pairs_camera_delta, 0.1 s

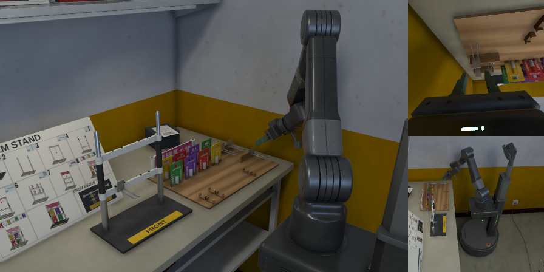R 235 20 1554, -56 43 71, -66 28 -69, 40. Base. Camera 708, 1 -92 -38

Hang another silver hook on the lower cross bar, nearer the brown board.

position x=-1 y=+0 z=-1 rotation rx=+0.0 ry=+0.0 rz=-0.1 | base forward=+0 left=+0 turn_left=+0.0
